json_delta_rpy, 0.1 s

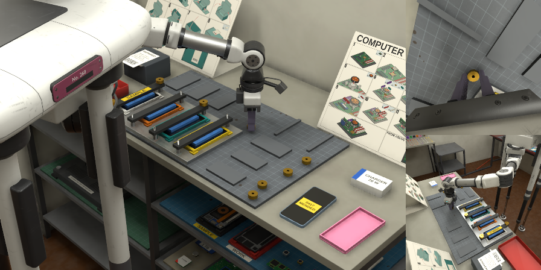R 755 -171 881, 0 0 -100, -89 -45 0, 25. Base. Camera -774 -891 1929, 73 42 -54, 49 -87 -2

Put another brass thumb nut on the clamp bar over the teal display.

{"arm": {"position": {"x": 0.0, "y": 0.0, "z": 2.9}, "grip": 0.17}}
